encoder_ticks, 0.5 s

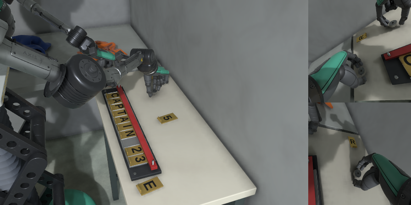R joints 49 -2 -69 53 37 -42 10, 518 141 21, 1 1 -100, 71 71 2, 36, tips 15 21 125, 24 72 125, 7 72 126, -10 40 66, -22 40 59. L joints 7 69 -48 117 8 -55 82, 377 301 21, 1 1 -100, -97 -25 -1, 36, tips 15 -21 125, 24 -72 126, 6 -72 125, -10 -40 66, -21 -39 59. Torso joints 361. Camera 228 -741 608, 26 78 -57, 95 -32 0
2600,2025,1262,2656,2470,1569,2158,36,15,21,125,24,72,125,7,72,126,-10,40,66,-22,40,59,2130,2831,1502,3382,2135,1426,2980,36,15,-21,125,24,-72,126,6,-72,125,-10,-40,66,-21,-39,59,361

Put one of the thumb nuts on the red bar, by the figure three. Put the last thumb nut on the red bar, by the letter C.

2609,2026,1240,2646,2489,1588,2164,36,15,21,125,23,72,125,7,72,126,-10,40,65,-22,40,60,2128,2824,1500,3374,2128,1430,2981,36,15,-21,125,24,-72,126,6,-72,125,-10,-40,65,-21,-39,59,361
